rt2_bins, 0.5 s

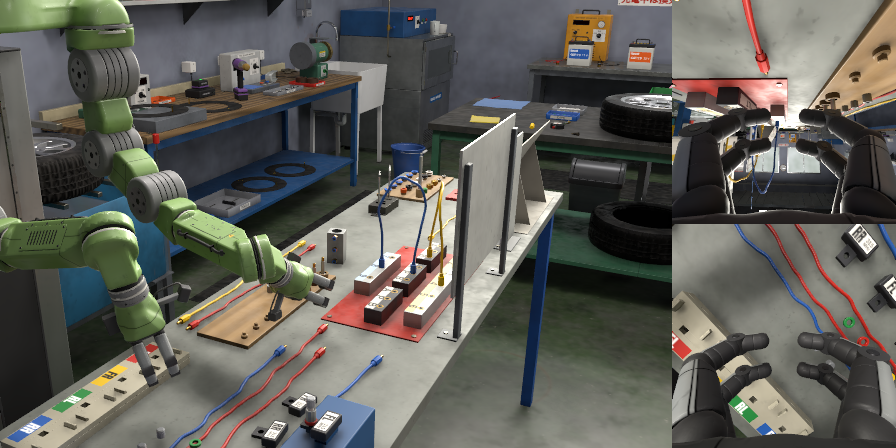R 473 -131 91, 14 19 -97, 79 -61 -1, 27, tips 19 -22 130, 18 22 131, -18 21 130, -18 -22 130. L 536 276 82, 2 80 -60, -100 4 1, 27, tips 19 22 131, 18 -21 130, -18 -22 131, -18 21 131. Base. Camera 1200 -909 720, -43 84 -34, 89 46 1

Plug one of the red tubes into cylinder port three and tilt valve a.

0 128 128 128 128 128 128 199 128 128 128 128 128 128 128 128 128 128 128 128 147 136 114 124 128 140 201 128 128 128 128 128 128 128 128 128 128 128 128 128 128 128
